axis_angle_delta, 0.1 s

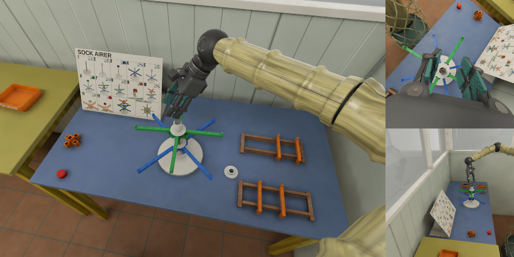R 696 -128 1056, -24 47 -85, 90 44 -1, 47. Camera 273 -302 1552, 58 14 -80, 25 -97 1

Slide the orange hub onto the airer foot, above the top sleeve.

position: -0.8 5.1 -2.0; rotation: 0.18 0.11 0.98 5.1; gripper: 8.7
